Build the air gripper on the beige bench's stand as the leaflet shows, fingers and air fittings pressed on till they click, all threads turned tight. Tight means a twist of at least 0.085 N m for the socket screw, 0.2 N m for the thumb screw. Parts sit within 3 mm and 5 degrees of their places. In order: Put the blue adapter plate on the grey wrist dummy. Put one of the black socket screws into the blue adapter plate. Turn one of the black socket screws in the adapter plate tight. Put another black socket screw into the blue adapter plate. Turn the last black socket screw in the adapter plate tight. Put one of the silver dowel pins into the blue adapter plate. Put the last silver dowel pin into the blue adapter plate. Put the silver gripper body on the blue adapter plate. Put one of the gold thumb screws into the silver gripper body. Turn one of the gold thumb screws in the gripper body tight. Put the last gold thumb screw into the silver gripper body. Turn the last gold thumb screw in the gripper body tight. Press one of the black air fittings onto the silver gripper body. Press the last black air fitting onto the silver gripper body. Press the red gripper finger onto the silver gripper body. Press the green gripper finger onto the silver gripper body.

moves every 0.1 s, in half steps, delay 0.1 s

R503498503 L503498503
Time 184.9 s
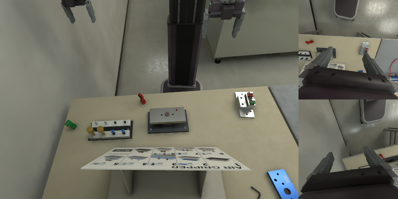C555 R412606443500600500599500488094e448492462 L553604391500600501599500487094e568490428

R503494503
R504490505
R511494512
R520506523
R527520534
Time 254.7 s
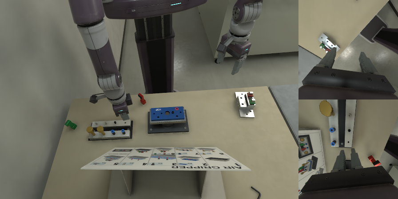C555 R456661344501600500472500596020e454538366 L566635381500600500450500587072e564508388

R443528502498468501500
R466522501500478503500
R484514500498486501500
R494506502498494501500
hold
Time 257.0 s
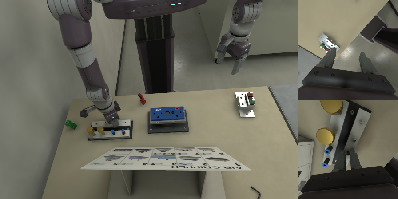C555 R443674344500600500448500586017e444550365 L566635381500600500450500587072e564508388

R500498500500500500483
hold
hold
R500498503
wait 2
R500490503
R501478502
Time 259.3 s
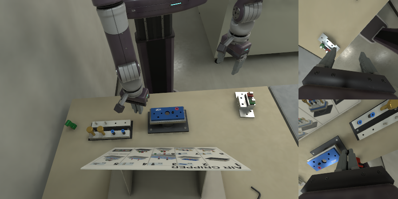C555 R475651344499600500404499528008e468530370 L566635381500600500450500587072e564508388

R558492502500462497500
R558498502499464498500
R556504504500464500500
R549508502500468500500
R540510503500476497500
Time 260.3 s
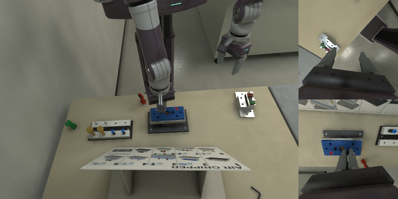C555 R497653345500600500402500480008e482533373 L566635381500600500450500587072e564508388

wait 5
R497498503
hold
hold
hold
R498504501
R497510500
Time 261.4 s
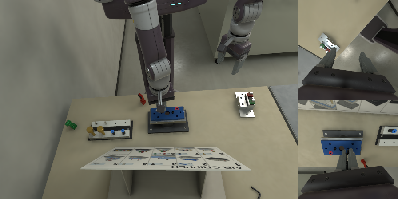C555 R497653345500600500402500480008e482533373 L566635381500600500450500587072e564508388

R497514500
R497514503
R498510501
R500506503
R500504503
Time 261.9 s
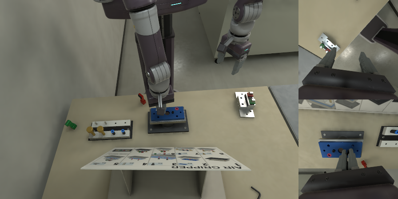C555 R497656345500600500402500480008e482536373 L566635381500600500450500587072e564508388

hold
hold
hold
R497502503
R496506501
R497510500
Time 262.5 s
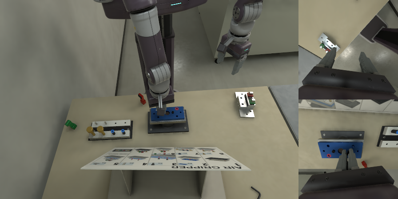C555 R497657345500600500402500480008e483537372 L566635381500600500450500587072e564508388

R500510500
R500508503
R498506501
hold
hold
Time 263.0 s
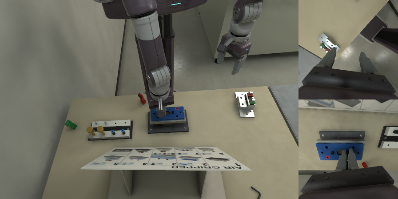C555 R497660345500600500402500480008e483540372 L566635381500600500450500587072e564508388

hold
hold
R498500501500524500500
R498500501500552500500
R498500501500580500500
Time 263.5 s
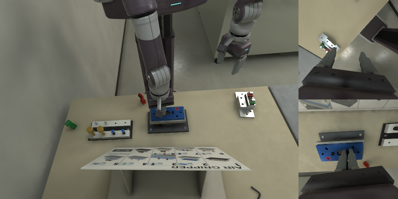C555 R497660345500600500400500492008e483540372 L566635381500600500450500587072e564509388

R498500501500600500500
R498500501500610500500
R498500501498612501500
R498500501498614501500
R498500501500614500500
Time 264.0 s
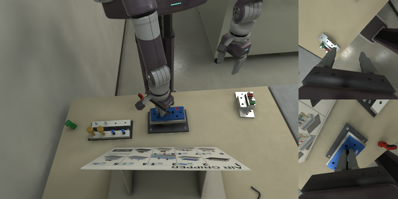C555 R497660345500600500434500575008e483540372 L566635381500600500450500587072e564508388

R498500501500612500500
R498500501500612500500
R498500501500612500500
R498500501500612500500
R498500501500612500500
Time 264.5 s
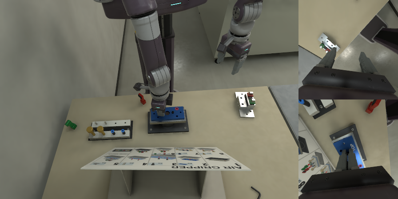C555 R497660345500600500531500595008e483540372 L566635381500600500450500587072e564508388

R498500501500612500500
R498500501500612500500
R498500501498612501500
R498500501498612501500
R498500501500612500500
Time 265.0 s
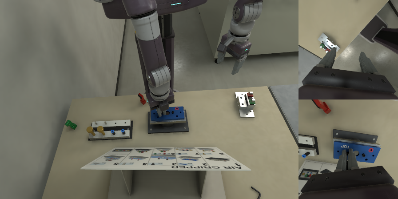C555 R497660345499600500597500522008e483540372 L566635381500600500450500587072e564508388

R498500501499612498500
R498500501500612500500
R498500501500612500500
R498500501500612500500
R498500501498612501500
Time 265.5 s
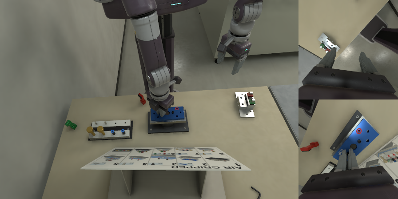C555 R497660345500600500569500428008e482540372 L566635381500600500450500587072e564508388

R500500500498612501500
R500500500500612500500
R500500500499612498500
R500500500498612501500
R500500500498608501500
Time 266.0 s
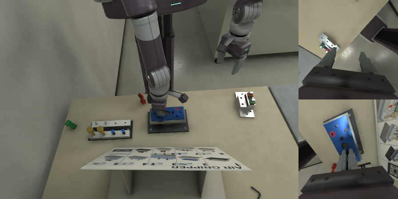C555 R497660345500600500473500404008e482540372 L566635381500600500450500587072e564508388

R500500500497588500500
R500500500499566498510
R500500500500536500508
R498500501500514500500
hold
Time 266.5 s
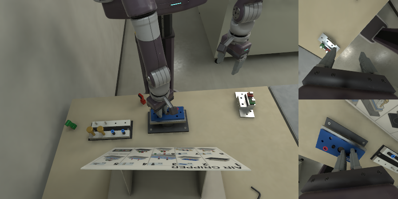C555 R497660344500600501423500436016e482540372 L566635381500600500450500587072e564508388

hold
hold
hold
R498498501500472500500
R498498501500444500500
R498498501500418500500
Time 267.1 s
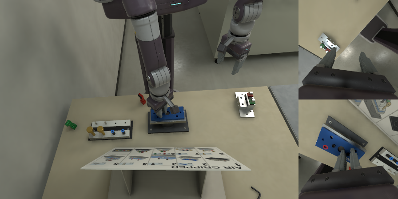C555 R497660344500600500432500427016e483540372 L566635381500600500450500587072e564508388

R498498501500398500500
R498498501500390500500
R498498501500388500500
R498498501502388499500
R498498501502388499500
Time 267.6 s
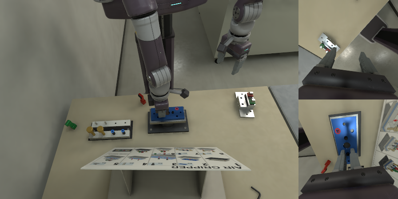C555 R497660344499600500519500402016e483540372 L566635381500600500450500587072e564508388

R497498503499390498500
R498498504499388498500
R500498503500388500500
R498498501501388502500
R498498501500390500500
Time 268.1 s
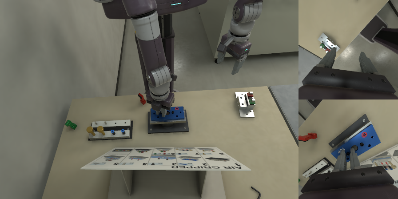C555 R497660345500600500594500466016e483540372 L566635381500600500450500587072e564508388

R498498501502390499500
R498498501502388499500
R498498501500388500500
R497498503500388500500
R497498503500388500500
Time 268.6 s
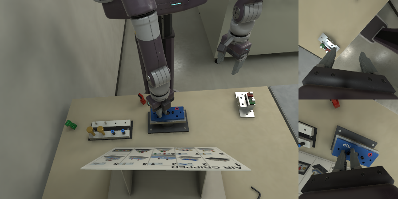C555 R497660344500600500578500563016e482540372 L566635381500600500450500587072e564508388

R498498501500388500500
R498498501500388500500
R500498503500390500500
R500498503500390500500
R498498501500388500500
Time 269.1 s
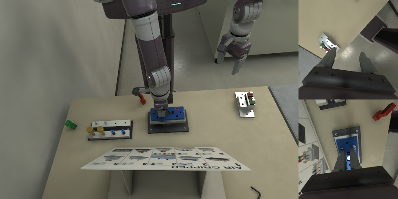C555 R497660344500600500486500599016e483540372 L566635381500600500450500587072e564508388

R498498501499388498500
R497498503500388497500
R497498503500390500500
R498498501500390500500
R498498501500392500500
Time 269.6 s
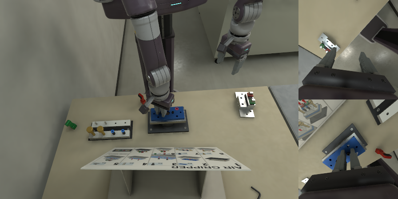C555 R497660345500600500408500539016e482540372 L566635381500600500450500587072e564508388

R498498501500408500500
R498498501500430500500
R498498501500460500500
hold
R498498501499498498500
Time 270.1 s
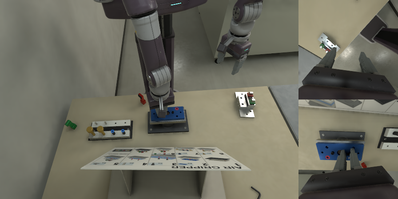C555 R497660344499600500403499477016e483540372 L566635381500600500450500587072e564508388

R498498501499500498484
hold
hold
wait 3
R498498504500526500500
R498498504500556500500
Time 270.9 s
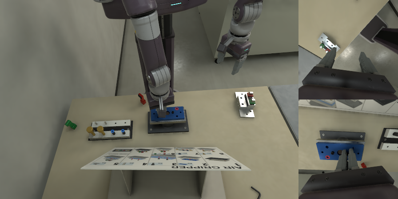C555 R497660344500600500403500477009e483540372 L566635381500600500450500587072e564508388

R498498504500582500500
R500498503500600500500
R500498503500610500500
R500498503500612500500
R500498503500612500500
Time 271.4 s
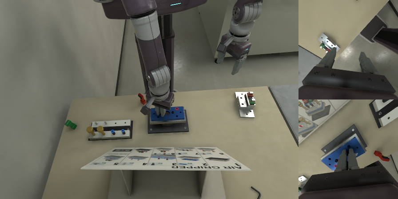C555 R496660344500600500414500551009e482540372 L566635381500600500450500587072e564508388

R501498502500612500500
R501498502500612500500
R501498502500612500500
R501498502500610500500
R503498500500612500500
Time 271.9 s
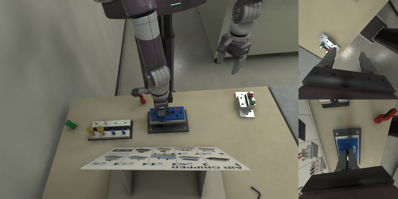C555 R496660345500600500499500600009e482540372 L566635381500600500450500587072e564508388

R502498499500612500500
R502498499499612498500
R502498499497612500500
R502498499498612501500
R500498497499612498500
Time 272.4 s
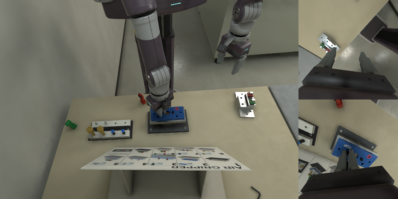C555 R496660345500600500585500552009e482540372 L566635381500600500450500587072e564508388

R500498497499610498500
R500498497497612500500
R499498498497612500500
R499498498498612501500
R499498498500612500500
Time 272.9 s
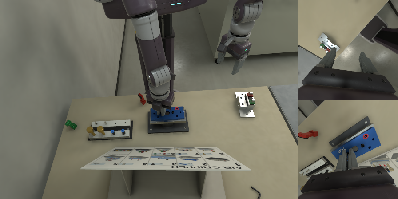C555 R497660345500600500589500454009e483540372 L566635381500600500450500587072e564509388

R499498498497612500500
R497498500497612500500
R497498500498612501500
R497498500500612500500
R497498500498610501500
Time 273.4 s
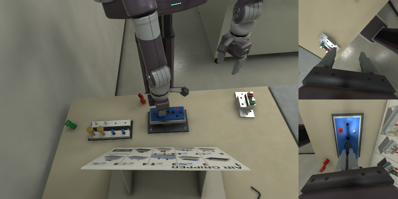C555 R497660345500600500506500400009e483540372 L566635381500600500450500587072e564508388

R497498500498608501500
R496498501498592501500
R497498503500570500510
R497498503500538500507
hold
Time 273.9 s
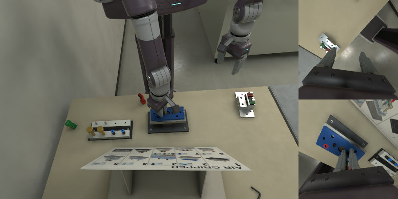C555 R497660344500600501427501432019e482540372 L566635381500600500450500587072e564508388

R498498501498502501500
hold
hold
hold
hold
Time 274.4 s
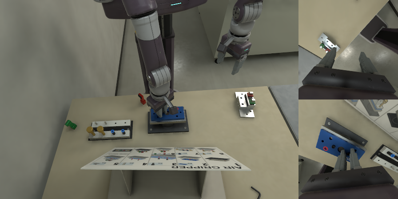C555 R497660344500600500423500436016e483540372 L566635381500600500450500587072e564508388

hold
R497498503500472500500
R498498501500442500500
R498498501499416498500
R498498501500400497500
R497498503502390499500
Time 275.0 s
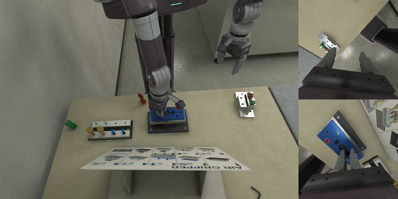C555 R497660344500600500460500408016e483540372 L566635381500600500450500587072e564508388

R498498501500388500500
R500500503500388500500
R500498503500388500500
R498498501500390500500
R498498501500390500500
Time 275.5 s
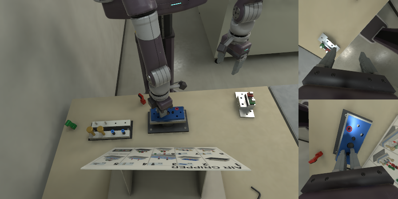C555 R497660344500600500558500418016e483540373 L566635381500600500450500587072e564508388

R497498503502388499500
R497498503502388499500
R498498501500388500500
R498498501500388500500
R498498501500388500500
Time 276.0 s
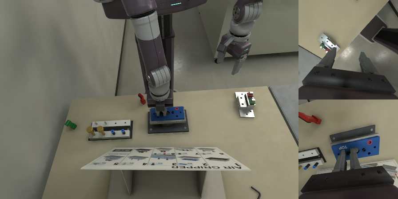C555 R497660344500600500600500508016e482540372 L566635381500600500450500587072e564508388

R498498501500390500500
R500498503500390500500
R500498503500388500500
R498498501500388500500
R497498503500388500500
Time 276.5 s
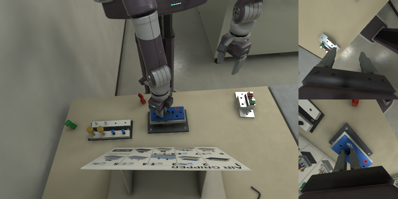C555 R497660344500600500545500589016e483540373 L566635381500600500450500587072e564508388

R497498503500388500500
R498498501500388500500
R498498501502390499500
R498498501502390499500
R498500501500388500500
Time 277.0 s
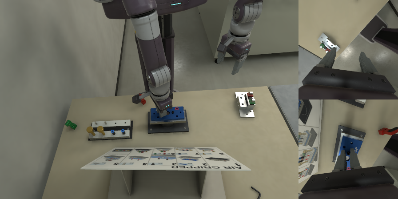C555 R497659344500600501447499585016e482540372 L566635381500600500450500587072e564508388

R498500501499388498500
R497498503499388498500
R497496503500392500500
R500498503500408500500
R498498501500428500500
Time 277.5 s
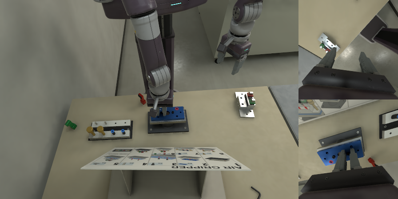C555 R497659344500600500400500501016e482540372 L566635381500600500450500587072e564508388

R498498501500460500500
hold
hold
R498500501499500498484
hold
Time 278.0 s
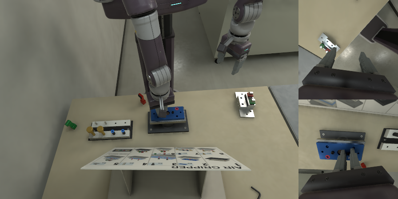C555 R497659344500600500403500476013e483540372 L566635381500600500450500587072e564508388

R498498504500500500500
hold
hold
hold
R500498503500526500500
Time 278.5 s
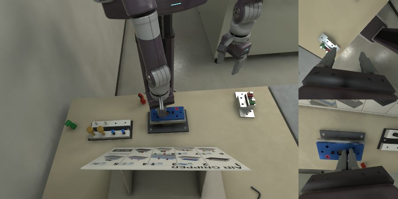C555 R497659344500600500403500476008e482540373 L566635381500600500450500587072e564508388

R500498503500556500500
R500498503500584500500
R500498503500602500500
R500498503500612500500e502500493 Le497502500
R500500503500614500500
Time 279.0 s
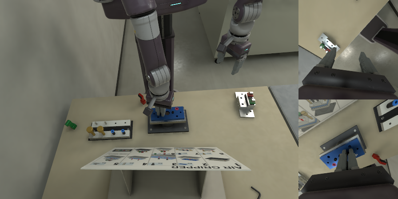C555 R496659344500600500408500540008e482540373 L566635381500600500450500587072e564508388

R500498503500612500500
R501498502500612500500
R501498502500614500500
R501498502500614500500
R501500502500612500500
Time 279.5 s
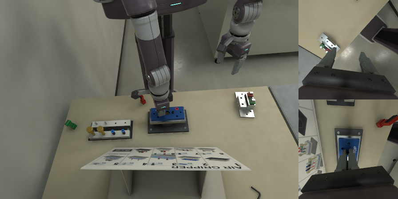C555 R496660345500600500488500599008e483539372 L566635381500600500450500587072e564508389

R503500500500612500500
R502498499499612498500
R502498499499612498500
R502498499499614498500
R502498499500614500500
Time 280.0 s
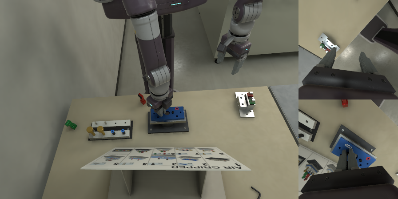C555 R496660345500600500579500562008e483540372 L566635381500600500450500587072e564509388

R500500497500612500500
R500500497497612500500
R500500497497612500500
R499498498497612500500
R499498498500614500500
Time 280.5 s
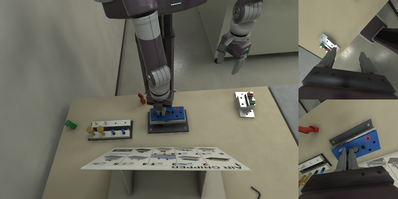C555 R497660345500600500594500465008e483540372 L566635381500600500450500587072e564509388

R499498498500614500500
R499500498498612501500
R499500498498612501500
R497498500498612501500
R497498500497612500500
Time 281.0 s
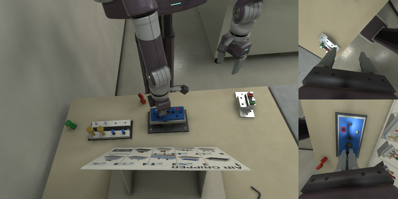C555 R497660345500600501517501401008e483540372 L566635381500600500450500587072e564508388

R497498500498612501500
R497498500498608501500
R496498501498592501500
R497498503498570501510
R497498503498540501508
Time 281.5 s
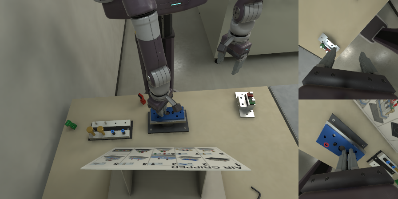C555 R497660344500600500431500428009e483540372 L566635381500600500450500587072e564508388

hold
hold
hold
hold
R498500501500474500500
R498500501500444500500
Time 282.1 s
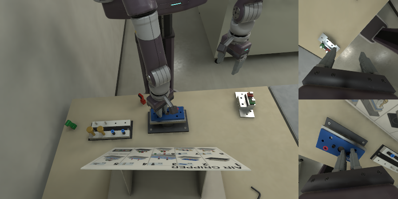C555 R497660345500600500423500436016e483540372 L566635381500600500450500587072e564508388

R498498501502416499500
R498498501502398499500
R498498501500390500500
R498498501499388498500
R498498501500388500500
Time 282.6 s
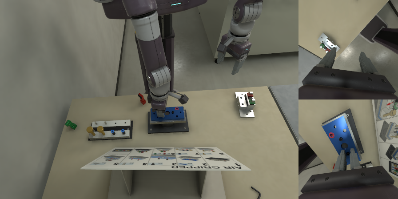C555 R497660344500600500489500401016e483540372 L566635381500600500450500587072e564508388

R497498503500388500500
R498498501502390499500
R498498501502390499500
R498498501500388500500
R498498504500388500500
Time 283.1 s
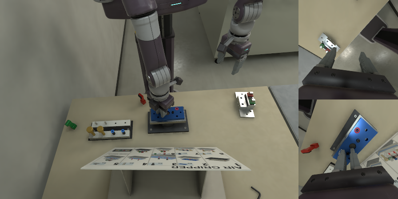C555 R497660344500600500579500439016e483540372 L566635381500600500450500587072e564508388

R500498503500388500500
R498498501500388500500
R498498501500388500500
R497498503502390499500
R498498501502390499500
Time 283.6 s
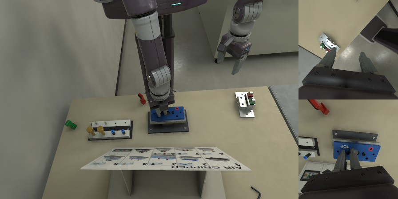C555 R497660344500600500593500537016e483540372 L566635381500600500450500587072e564508388

R498498501500388500500
R498498501500388500500
R498498501500388500500
R498498501500388500500
R498498504499388498500
